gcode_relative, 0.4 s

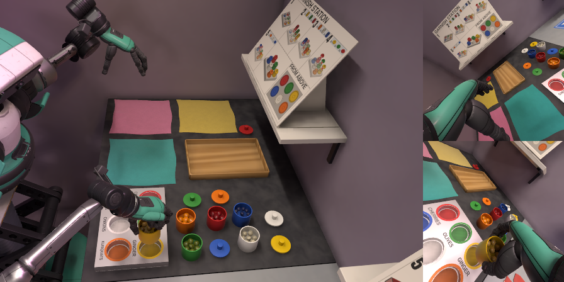R 494 -219 908, 0 0 -100, 91 42 0, 52, tips 16 12 124, 24 78 125, 6 80 125, -10 42 56, -22 42 51. L 412 201 1140, 0 1 -100, -100 -1 0, 96, tips 15 12 123, 21 -106 124, 4 -106 125, -13 -107 122, -28 -104 102. Base. Camera 519 -801 1694, 15 76 -64, 99 -12 10

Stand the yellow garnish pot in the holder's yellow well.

T1 G91 G1 X0.4 Y0.1 Z-0.2 A0.0 B0.0 C0.0 S37.7
T2 G91 G1 X0.4 Y0.0 Z-0.2
M100 (base) -2.2 -0.5 0.0
